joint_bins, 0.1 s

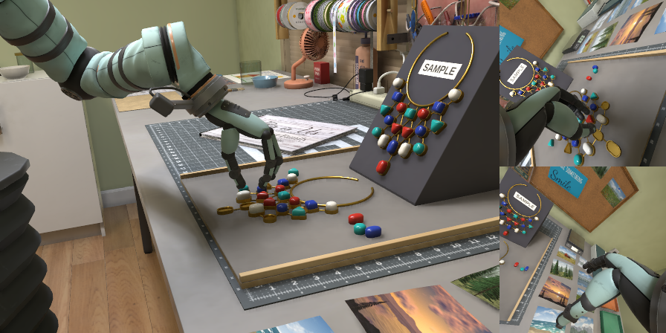R joints 124 34 -89 104 -129 93 -109, 464 56 325, 0 0 -100, 100 0 0, 81, tips 13 -10 103, 18 89 104, 3 90 105. L joints 10 51 -23 130 47 -91 76, 407 261 57, 0 0 -100, -100 -3 0, 17, tips 12 -24 105, 18 -54 105, 3 -54 105. Torso joints 232. Camera 485 -395 286, -11 95 -30, 99 10 -7

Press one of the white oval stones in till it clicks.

128 128 128 128 128 128 128 255 128 128 128 128 128 128 128 128 128 127 136 129 127 134 144 111 54 128 128 128 128 128 128 128 128 128 128
